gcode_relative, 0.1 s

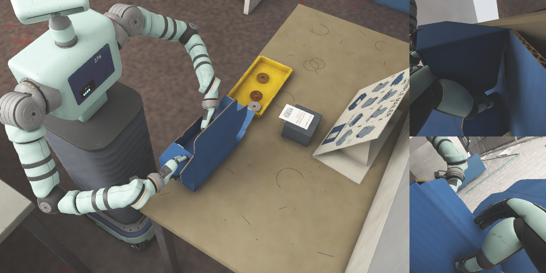R 440 -38 983, 25 59 -77, 12 76 63, 57, tips 12 5 104, 18 74 105, 3 74 105. L 466 164 933, 79 -14 -59, 26 96 12, 0, tips 20 -33 104, 17 -41 105, 4 -38 101. Base. Camera 816 -519 2063, -29 48 -83, 85 52 0

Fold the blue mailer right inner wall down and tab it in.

T1 G91 G1 X0.0 Y0.4 Z-0.2 A-0.4 B0.2 C0.0 S38.8
T1 M100 (middle) 0.0 -1.3 0.0
